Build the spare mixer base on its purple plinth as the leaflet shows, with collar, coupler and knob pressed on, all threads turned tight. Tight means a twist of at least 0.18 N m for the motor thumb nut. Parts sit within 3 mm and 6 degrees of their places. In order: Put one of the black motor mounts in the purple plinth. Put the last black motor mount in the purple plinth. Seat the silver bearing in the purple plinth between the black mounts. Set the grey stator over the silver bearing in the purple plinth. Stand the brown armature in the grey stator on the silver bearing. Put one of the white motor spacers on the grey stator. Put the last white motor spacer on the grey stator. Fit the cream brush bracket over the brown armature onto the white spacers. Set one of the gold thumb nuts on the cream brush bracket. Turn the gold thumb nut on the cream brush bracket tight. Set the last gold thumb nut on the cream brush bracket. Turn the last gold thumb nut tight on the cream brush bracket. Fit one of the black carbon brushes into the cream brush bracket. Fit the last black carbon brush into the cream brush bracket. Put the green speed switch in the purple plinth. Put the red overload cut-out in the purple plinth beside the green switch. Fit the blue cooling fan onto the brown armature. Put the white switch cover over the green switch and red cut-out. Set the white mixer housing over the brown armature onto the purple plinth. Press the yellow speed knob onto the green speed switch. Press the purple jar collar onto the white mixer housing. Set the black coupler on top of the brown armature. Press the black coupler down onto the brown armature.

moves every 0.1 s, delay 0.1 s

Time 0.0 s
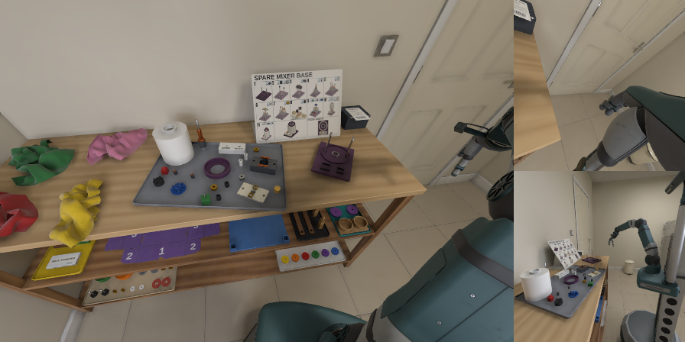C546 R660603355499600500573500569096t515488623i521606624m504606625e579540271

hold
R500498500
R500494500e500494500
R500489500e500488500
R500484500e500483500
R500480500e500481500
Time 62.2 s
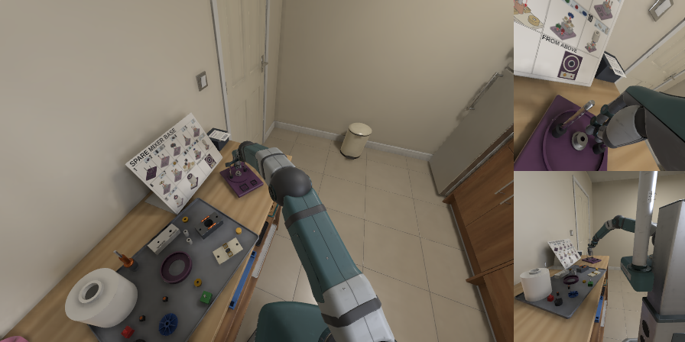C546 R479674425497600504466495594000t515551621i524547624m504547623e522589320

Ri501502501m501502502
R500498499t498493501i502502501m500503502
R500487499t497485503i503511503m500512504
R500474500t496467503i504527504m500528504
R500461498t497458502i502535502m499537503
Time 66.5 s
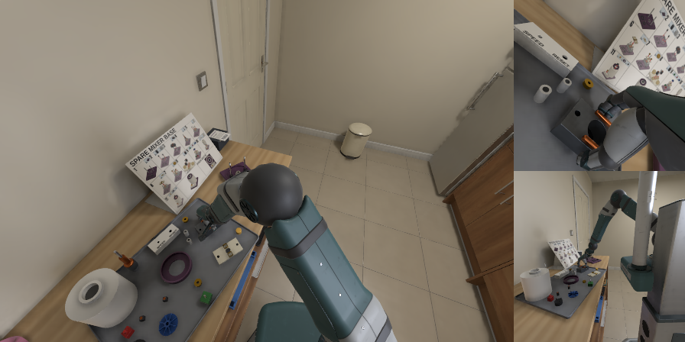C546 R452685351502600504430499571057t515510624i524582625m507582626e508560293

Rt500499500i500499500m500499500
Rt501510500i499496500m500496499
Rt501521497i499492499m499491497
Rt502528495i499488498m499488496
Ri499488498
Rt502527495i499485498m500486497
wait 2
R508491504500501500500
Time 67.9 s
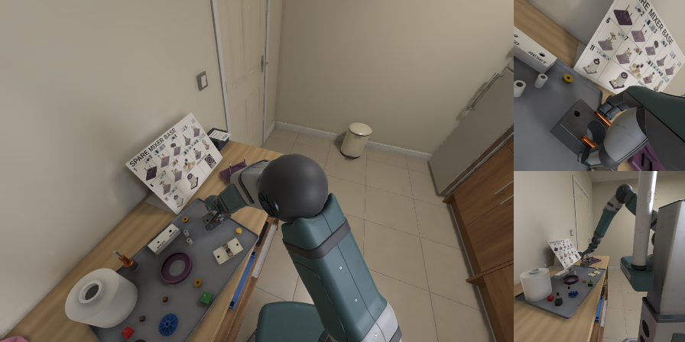C546 R463673356503600504436499577050t516513625i524578625m507578626e515554290

R531464516500507500500
R531464516500507500500
R530465516500506500500t501528494
R527467515500506500500
R523471513500505500500
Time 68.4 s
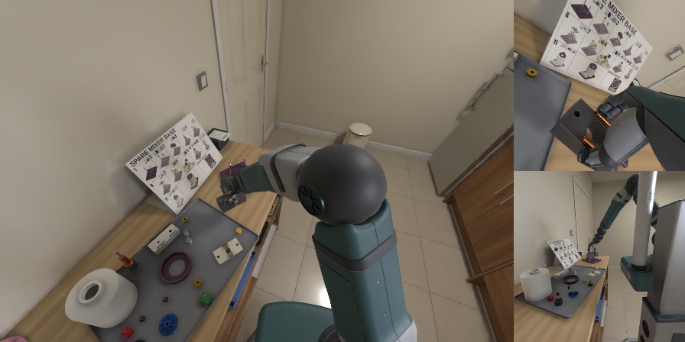C546 R479655364503600503446499584050t515513625i524578626m507578626e528544284

R519478510500504500500
R511487505
hold
R501497500
hold
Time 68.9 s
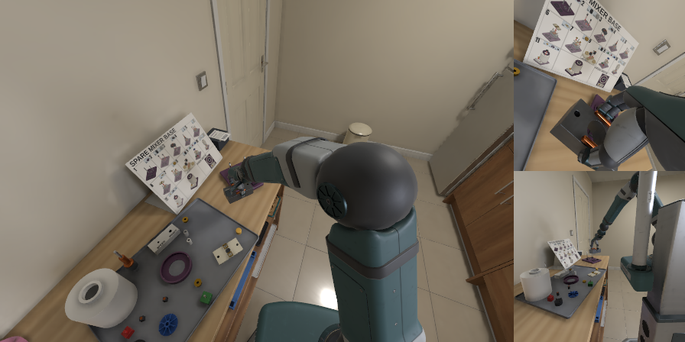C546 R485648367503600503450499587050t515513625i524578626m507578626e532541280

hold
hold
B500500495
B500500481
R501497500500500500500 B500500462
R502497501 B500500450
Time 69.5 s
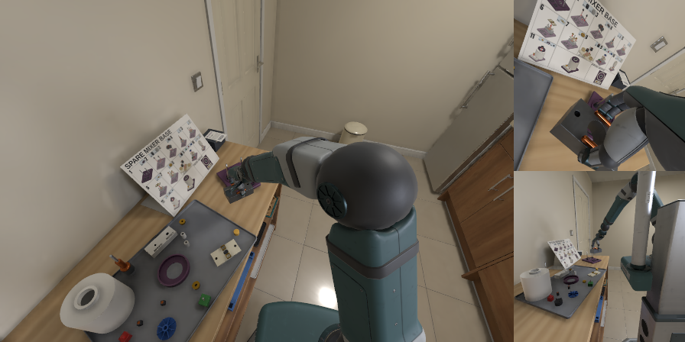C546 R485648368503600503450499587050t515513625i524578626m507579626e532541280

R502498500 B500500449
B500500458
B500500475
B503500492
R499496499 B513500501
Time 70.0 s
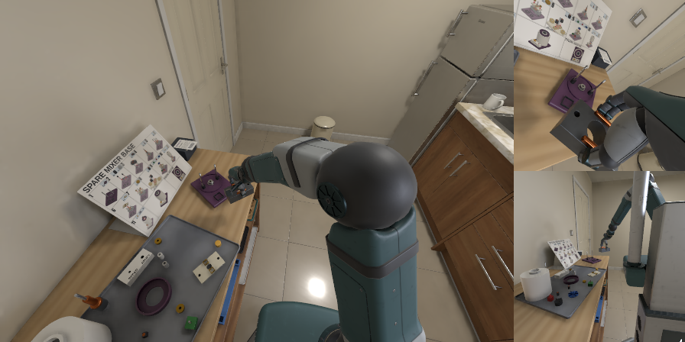C546 R485648368503600503450499587050t515513625i524578626m507579626e532541280

B528500502
B541500501
B551500501
R500498500 B558500501
B560500501
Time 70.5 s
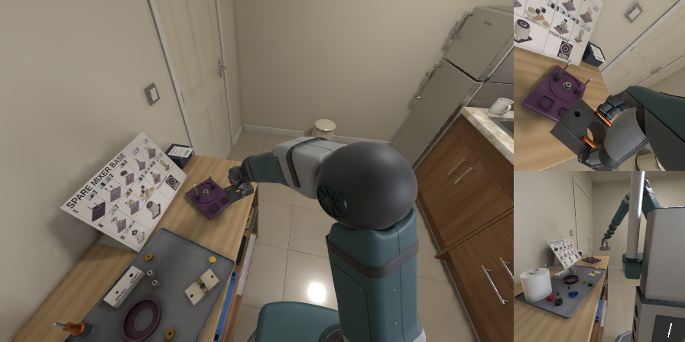C546 R485648368503600503450499587050t515513625i524578626m507579626e532541278

B558500500
B553500500
B545500500
B534500500
B520500500
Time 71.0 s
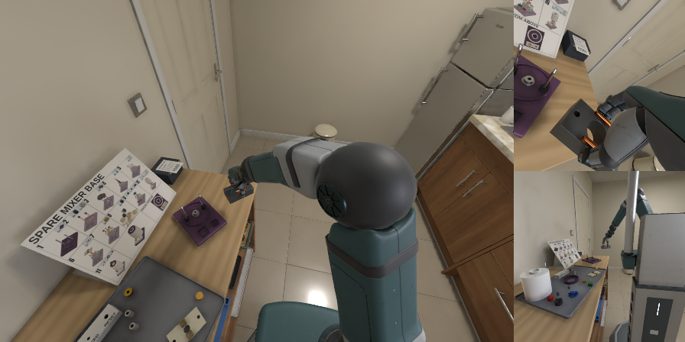C546 R485648367503600503450499587050t515513625i524578626m507579626e532541278

B507500502
B500500511
B499500525
R500497499 B499500540
R499497500 B500500552
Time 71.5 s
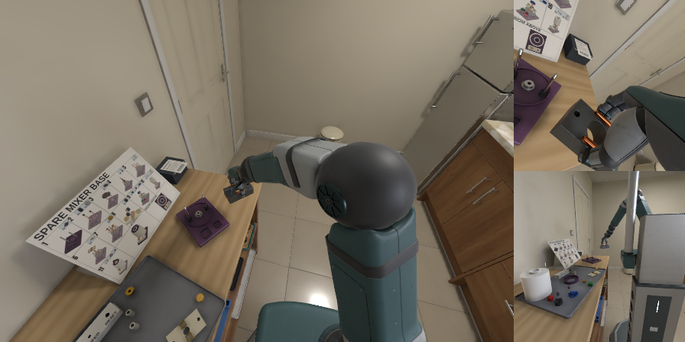C546 R485648368503600503450499587050t515513625i524578626m507579626e533541281

B500500562
R500497499 B500500569
R500498499 B500500573
B500500574
B500500571
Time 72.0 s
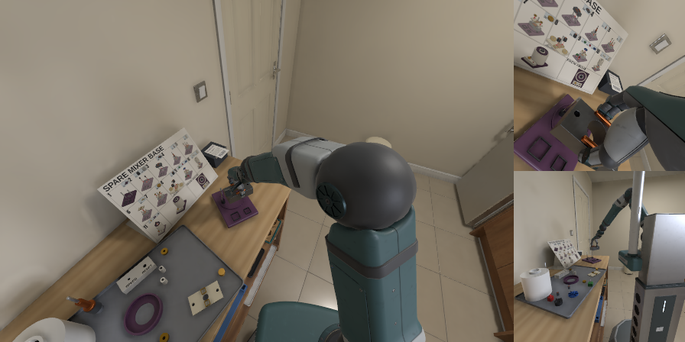C546 R484648367503600503450499587050t515513625i524578626m507579626e534541281

B500500564
B500500555
B500500544
B500500531
R501496500 B500500517
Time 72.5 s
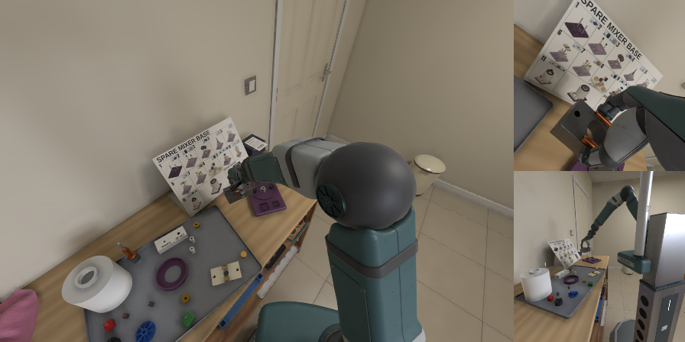C546 R485648367503600503450499587050t515513625i524578626m507579626e533541281

R502497500
R502497500
hold
hold
hold
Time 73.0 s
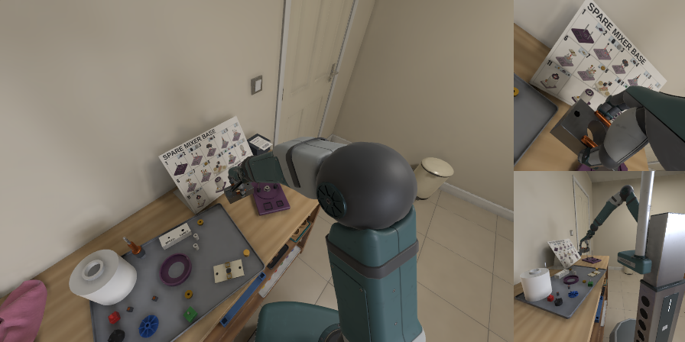C546 R485648368503600503450499587050t515513625i524578626m507579626e532541281

R509493508500502500500
R518490518500505500500
R528493528500508500500
R535498534500510500500
R538500538500510500500
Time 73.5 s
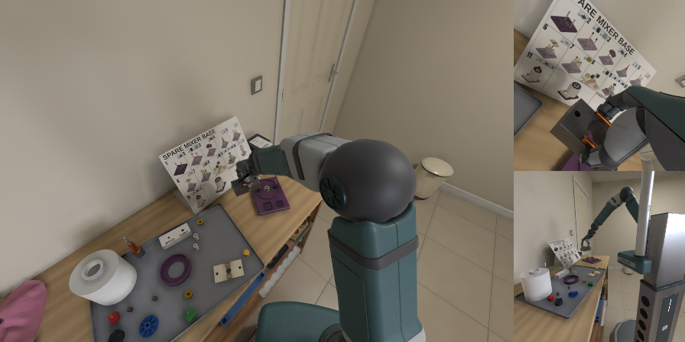C546 R494647377503600502458499591050t515513625i524578626m507579626e534542283

R538501538500510500500
R536501535500509500500
R533501531500508500500
R527500525501506500500
R520499518501504500500
